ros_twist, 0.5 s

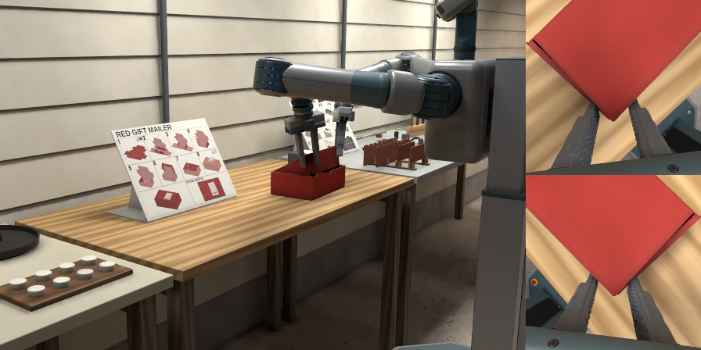R 528 -115 130, -4 21 -98, 59 -78 -19, 41. L 524 101 130, -3 -22 -98, -56 -80 20, 40. Base. Camera -547 1949 534, 55 -81 -21, -82 -57 0

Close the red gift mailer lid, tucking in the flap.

right_twist: {linear: {x: -0.012, y: 0.000, z: -0.052}, angular: {x: -0.25, y: -0.20, z: -0.06}}
right_gripper: {position: 0.040}
left_twist: {linear: {x: -0.011, y: -0.001, z: -0.053}, angular: {x: 0.25, y: -0.20, z: 0.08}}
left_gripper: {position: 0.043}
cmd_vel: {linear: {x: 0.000, y: 0.000}, angular: {z: 0.000}}
